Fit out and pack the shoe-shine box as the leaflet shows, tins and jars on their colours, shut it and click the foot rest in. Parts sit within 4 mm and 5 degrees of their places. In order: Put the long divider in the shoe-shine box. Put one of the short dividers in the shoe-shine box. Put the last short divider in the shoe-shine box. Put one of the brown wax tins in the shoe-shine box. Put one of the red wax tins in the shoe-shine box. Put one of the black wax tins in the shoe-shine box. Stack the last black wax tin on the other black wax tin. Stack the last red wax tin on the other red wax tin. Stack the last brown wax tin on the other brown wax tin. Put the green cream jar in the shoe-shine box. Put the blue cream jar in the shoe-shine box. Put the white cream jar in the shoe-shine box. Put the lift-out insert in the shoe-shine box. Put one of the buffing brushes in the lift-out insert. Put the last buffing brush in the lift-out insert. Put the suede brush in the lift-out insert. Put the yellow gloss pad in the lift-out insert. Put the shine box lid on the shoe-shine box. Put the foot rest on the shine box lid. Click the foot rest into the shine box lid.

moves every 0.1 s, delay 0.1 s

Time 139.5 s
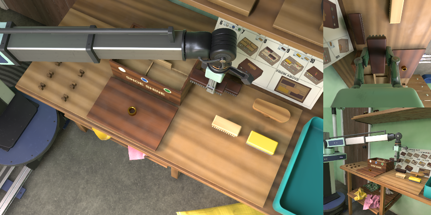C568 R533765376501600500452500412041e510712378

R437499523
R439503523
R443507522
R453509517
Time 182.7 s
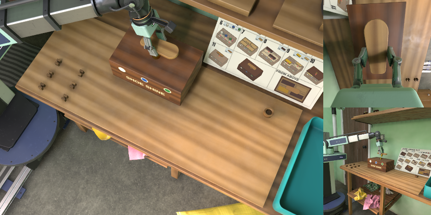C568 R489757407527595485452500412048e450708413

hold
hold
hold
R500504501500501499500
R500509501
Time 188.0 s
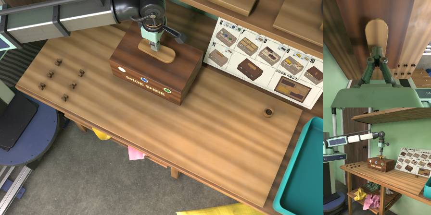C568 R489760407500600500452500412000e464708406

hold
R500500500500500500540
R500500500500500500540
R500500500500500500540
R500500500500500500540
R500500500500500500540
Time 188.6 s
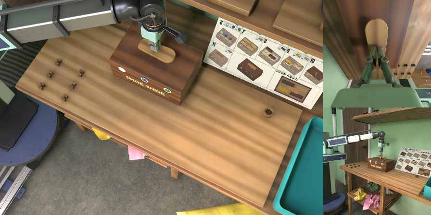C568 R489760407500600500452500412012e464708406

R500500500500500500525
hold
hold
R500504500
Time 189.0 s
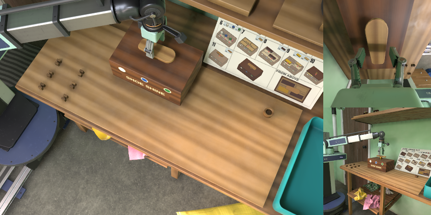C568 R489760407500600500452500412061e464708406

R500510500
R500516500
R500518500
R500515500
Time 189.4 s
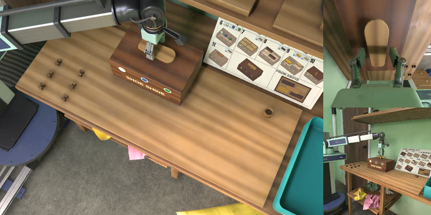C568 R489763407500600500452500412061e464710406

hold
hold
hold
R500501500500500500469
hold
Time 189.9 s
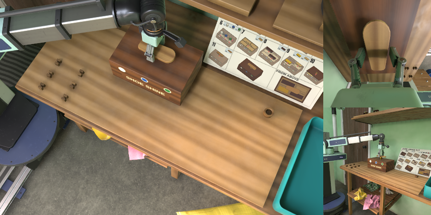C568 R489766407500600500452500412061e464713406

hold
hold
hold
hold
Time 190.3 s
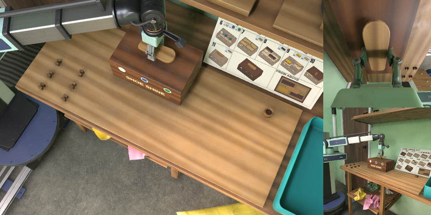C568 R489766407500600500452500412047e464713406

hold
hold
R500498500
R500496500
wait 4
R500501500
R500503500
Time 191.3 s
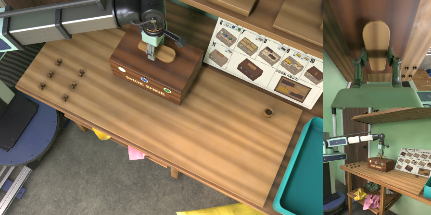C568 R489766407500600500452500412047e464713406

hold
R500501500500500500524
hold
hold
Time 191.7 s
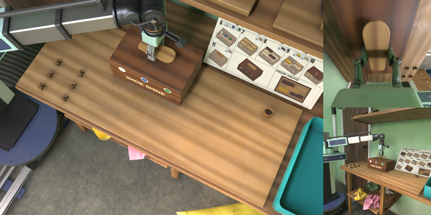C568 R489766407500600500452500412048e464713406

hold
R500499500
R500492500
R500483500500500500525
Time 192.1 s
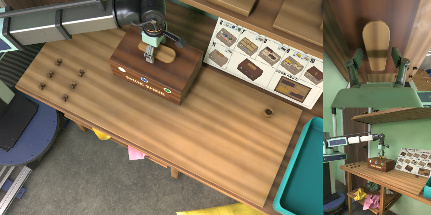C568 R489766407500600500452500412071e464713406

R500472500
R499464499
R496458492
R492455484
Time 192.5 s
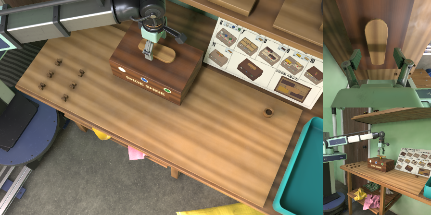C568 R489759407500600500452500412090e464707406

R487456474
R484459468
R485467470
R488476477
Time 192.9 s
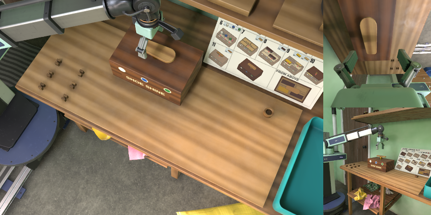C568 R485744400500600500452500412096e461694400

R493486486
hold
hold
hold
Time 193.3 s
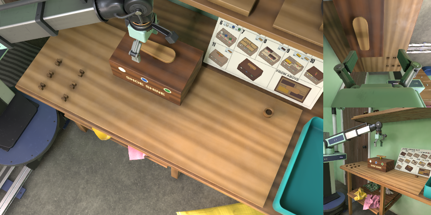C568 R482738394500600500452500412096e458689395

hold
hold
hold
hold
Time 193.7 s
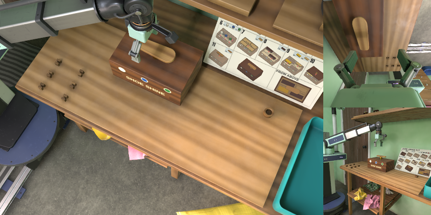C568 R482738394500600500452500412096e458689395

hold
hold
hold
hold
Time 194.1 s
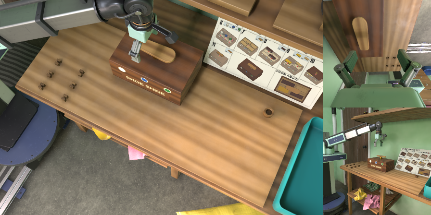C568 R482738394500600500452500412096e458689395

done
